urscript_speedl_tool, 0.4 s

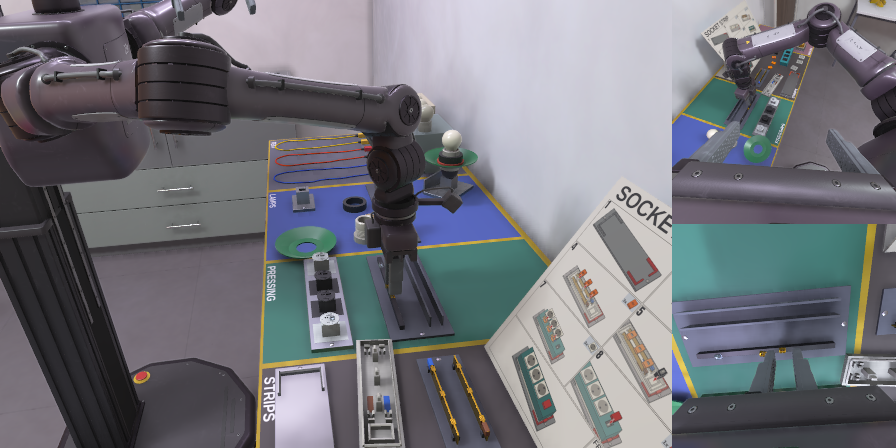R 72 481 669, -1 100 0, 10 0 -99, 21. L -207 76 915, 27 64 -72, -93 0 -36, 110. Base. Camera 1347, -2 48 88, 100 5 0

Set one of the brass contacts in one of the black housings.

speedl(in_tool([0.011, -0.006, 0.037, 0.00, 0.00, 0.00]), a=5) # right
rq_move(206) # right
speedl(in_tool([0.001, 0.001, 0.000, 0.00, 0.00, 0.00]), a=5) # left
rq_move(0) # left
set_base([0.000, 0.000, 0.000])
